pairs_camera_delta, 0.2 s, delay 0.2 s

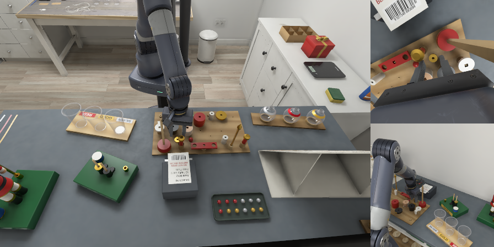R -32 42 729, -5 71 70, -100 -9 3, 38. Base. Camera 667, 3 -61 -79

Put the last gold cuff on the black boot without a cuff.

position x=-1 y=+2 z=+2 | base forward=+0 left=+0 turn_left=+0.0
